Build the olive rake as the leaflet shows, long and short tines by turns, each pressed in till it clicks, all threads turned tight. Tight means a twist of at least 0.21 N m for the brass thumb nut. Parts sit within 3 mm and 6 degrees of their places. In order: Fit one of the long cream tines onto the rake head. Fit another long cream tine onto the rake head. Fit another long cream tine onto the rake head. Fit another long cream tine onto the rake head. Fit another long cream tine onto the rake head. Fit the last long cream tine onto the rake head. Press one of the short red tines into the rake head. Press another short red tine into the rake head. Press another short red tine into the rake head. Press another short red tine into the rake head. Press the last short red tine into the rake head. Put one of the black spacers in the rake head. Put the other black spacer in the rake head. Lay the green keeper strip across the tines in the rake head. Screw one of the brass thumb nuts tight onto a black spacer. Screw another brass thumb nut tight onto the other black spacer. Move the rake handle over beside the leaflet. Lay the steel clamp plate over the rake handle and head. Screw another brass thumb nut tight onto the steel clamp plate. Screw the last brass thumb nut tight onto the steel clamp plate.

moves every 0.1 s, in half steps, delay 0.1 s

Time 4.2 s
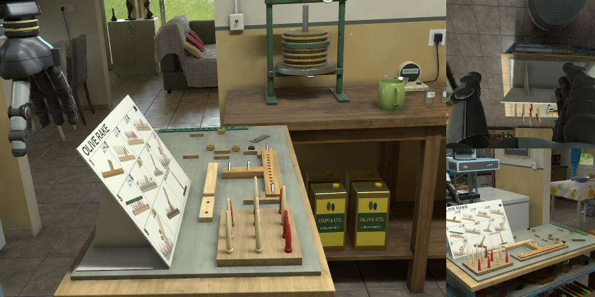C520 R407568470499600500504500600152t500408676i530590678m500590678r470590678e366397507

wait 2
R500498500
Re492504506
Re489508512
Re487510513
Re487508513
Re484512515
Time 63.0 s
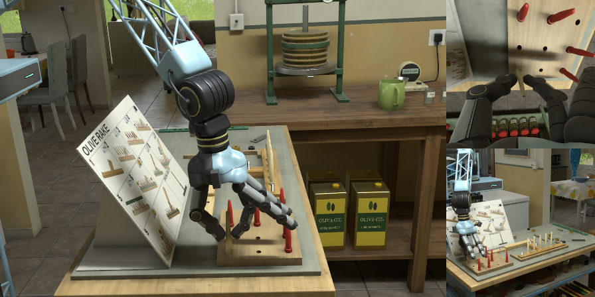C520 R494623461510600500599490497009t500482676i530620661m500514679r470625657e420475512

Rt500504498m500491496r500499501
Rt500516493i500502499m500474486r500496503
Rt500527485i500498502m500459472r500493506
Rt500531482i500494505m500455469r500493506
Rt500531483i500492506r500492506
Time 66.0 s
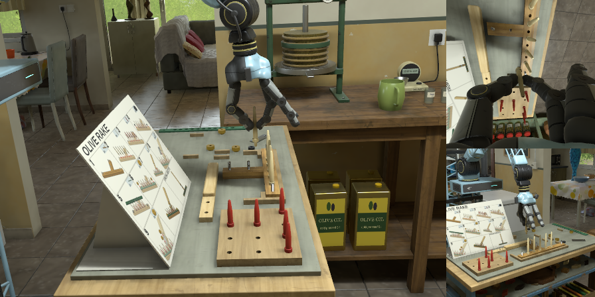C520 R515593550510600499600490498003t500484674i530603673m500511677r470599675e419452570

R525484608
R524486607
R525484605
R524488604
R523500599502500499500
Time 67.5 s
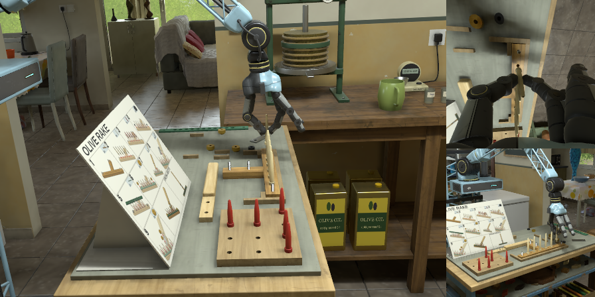C520 R526614594509600500600491498003t500484674i530603673m500511677r470599675e429472593

hold
R502514499
R502528499
R500530497
R500522500
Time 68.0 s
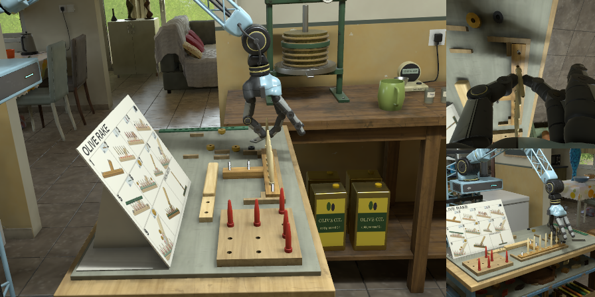C520 R526618594509600500600491498003t500484674i530603673m500511677r470599675e430474593

R500520500
R500524500e506518508
R499528498
R500526500
R497522500
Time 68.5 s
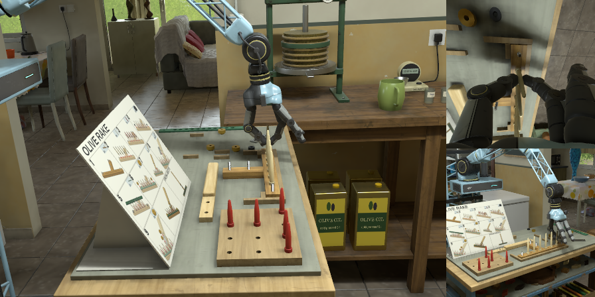C520 R526623594510600500599490498003t500485674i530603673m500511677r470599675e431478594

hold
hold
R500510500t500522489i500504498m500464479
R500504500t500508497i500501499m500487495
R500502500t500499500i500501500m500499500
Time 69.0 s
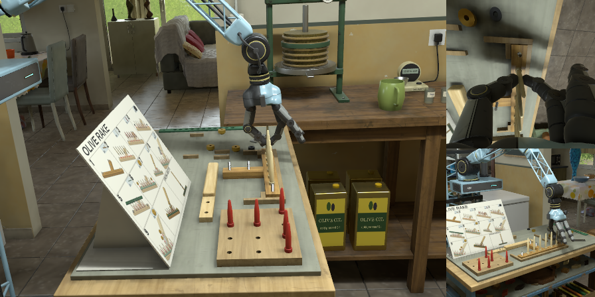C520 R526623594510600500599490497004t500484674i530604673m500511677r470599675e431478594

Ri500499501m500501500
hold
R500498500t500500499m500500499
R500476500t500497500i500502499m500503500r500503498
R499448498t500493501i500508494m500508500r500511494
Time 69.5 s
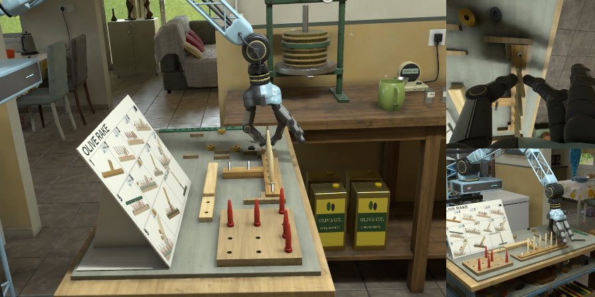C520 R526621594510600500600490498009t500482674i530604673m500514677r470599675e431477594

R500422490t500491501i500514490m500508500r500515491
R498412476t500494501i500510492r500514490
R499428444t500498501i500509493r500508494
R499454416t500501501i500512490m500500501r500506495
R501484399r500507495
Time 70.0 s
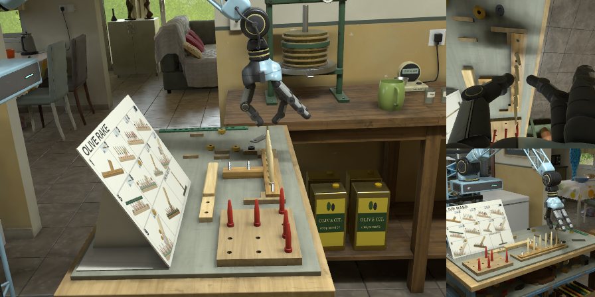C520 R526603583510600500599490498024t500475676i530613667m500522678r470612667e426464587

R500502395i500512490r500513489
R498510394
R499510393i500505496r500509492
R498512392i500505496r500505496
R499512393r500504496
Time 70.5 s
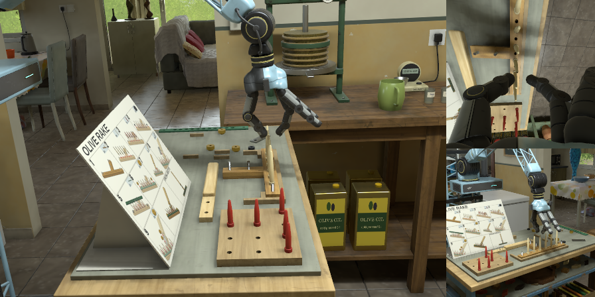C520 R526605554509600500600491498022t500476676i530623659m500521678r470622660e428465570

R500510395i500502498e508512445
R500510395r500501498e506514447
R498512394
R498512392
R499508393r500501500
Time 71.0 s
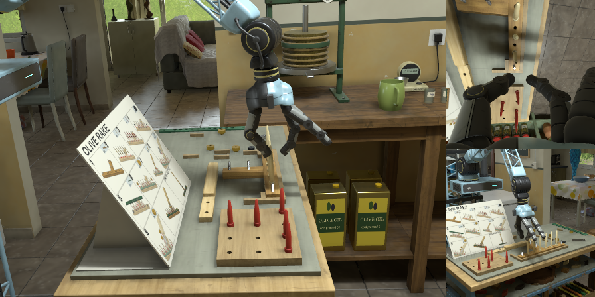C520 R526608526509600500600491498022t500476676i530623659m500521678r470624657e430469554

R499510396i500503497r500500501
R501514402r500500501
R499518412
R497528441
R500530472
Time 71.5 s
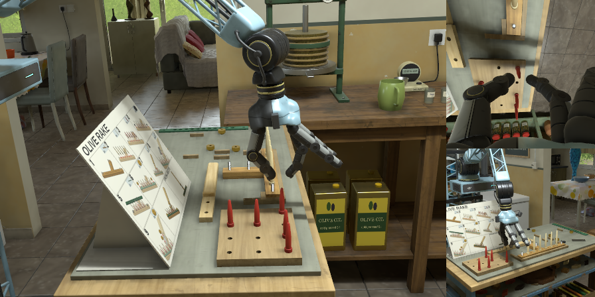C520 R525612502509600500600491497022t500476676i530622659m500521678r470624657e431477539

R501522494
hold
hold
R500498500
R500504500t500501500
